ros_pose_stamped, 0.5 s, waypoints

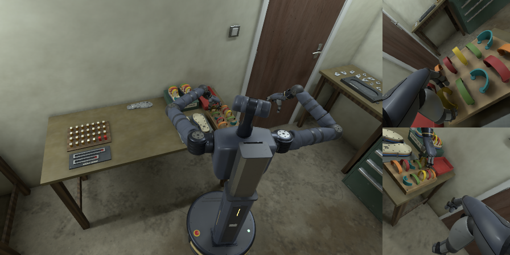R 461 -331 169, 0 0 -100, 82 57 0, 82, tips 15 -2 124, 24 95 125, 6 95 125, -10 41 66, -21 39 59. L 616 41 27, 1 0 -100, -29 96 0, 54, tips 15 -13 124, 24 -82 125, 6 -82 125, -10 -40 66, -21 -39 60. Base. Camera -714 337 1143, 71 -7 -70, -6 -100 4
right_pose: {position: {x: 0.4609, y: -0.3309, z: 0.1690}, orientation: {x: 0.461, y: 0.887, z: 0.000, w: 0.002}}
right_gripper: {position: 0.0822}
right_thumb: {thumb_x: 0.0148, thumb_y: -0.0019, thumb_z: 0.1242}
right_index: {index_x: 0.0236, index_y: 0.0953, index_z: 0.1254}
right_middle: {middle_x: 0.0062, middle_y: 0.0953, middle_z: 0.1253}
right_ring: {ring_x: -0.0102, ring_y: 0.0405, ring_z: 0.0657}
right_little: {little_x: -0.0211, little_y: 0.0390, little_z: 0.0593}
left_pose: {position: {x: 0.6155, y: 0.0409, z: 0.0273}, orientation: {x: -0.144, y: 0.990, z: 0.001, w: 0.003}}
left_gripper: {position: 0.0541}
left_thumb: {thumb_x: 0.0151, thumb_y: -0.0126, thumb_z: 0.1244}
left_index: {index_x: 0.0238, index_y: -0.0816, index_z: 0.1253}
left_middle: {middle_x: 0.0061, middle_y: -0.0819, middle_z: 0.1252}
left_ring: {ring_x: -0.0101, ring_y: -0.0403, ring_z: 0.0658}
left_little: {little_x: -0.0214, little_y: -0.0389, little_z: 0.0595}
base: {forward: 0.0000, left: 0.0000, turn_left: 0.000}

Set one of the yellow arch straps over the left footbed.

right_pose: {position: {x: 0.4613, y: -0.3304, z: 0.1688}, orientation: {x: 0.456, y: 0.890, z: 0.000, w: 0.002}}
right_gripper: {position: 0.0817}
right_thumb: {thumb_x: 0.0149, thumb_y: -0.0019, thumb_z: 0.1242}
right_index: {index_x: 0.0235, index_y: 0.0949, index_z: 0.1253}
right_middle: {middle_x: 0.0061, middle_y: 0.0958, middle_z: 0.1252}
right_ring: {ring_x: -0.0102, ring_y: 0.0404, ring_z: 0.0658}
right_little: {little_x: -0.0213, little_y: 0.0393, little_z: 0.0590}
left_pose: {position: {x: 0.6157, y: 0.0411, z: 0.0270}, orientation: {x: -0.144, y: 0.990, z: -0.002, w: 0.000}}
left_gripper: {position: 0.0353}
left_thumb: {thumb_x: 0.0151, thumb_y: -0.0246, thumb_z: 0.1244}
left_index: {index_x: 0.0238, index_y: -0.0696, index_z: 0.1253}
left_middle: {middle_x: 0.0061, middle_y: -0.0699, middle_z: 0.1252}
left_ring: {ring_x: -0.0102, ring_y: -0.0403, ring_z: 0.0654}
left_little: {little_x: -0.0210, little_y: -0.0391, little_z: 0.0595}
base: {forward: 0.0000, left: 0.0000, turn_left: 0.001}
